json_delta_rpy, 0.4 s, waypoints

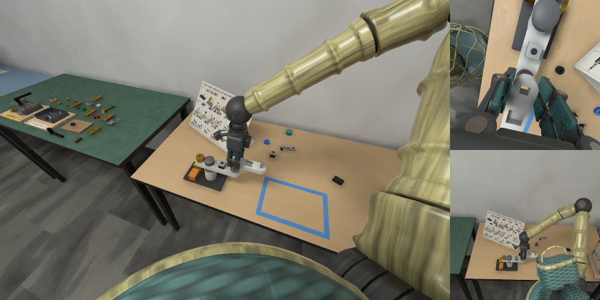R 557 -190 183, 1 1 -100, 81 -59 0, 41. Base. Head -16 45. Camera 128 -23 697, 68 -19 -71, -27 -96 0

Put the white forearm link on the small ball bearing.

{"arm": {"position": {"x": -0.5, "y": 0.5, "z": -10.9}, "rotation": {"roll": -0.1, "pitch": -0.1, "yaw": 0.3}, "grip": 0.29}, "head": {"pan": 0.1, "tilt": 0.0}}
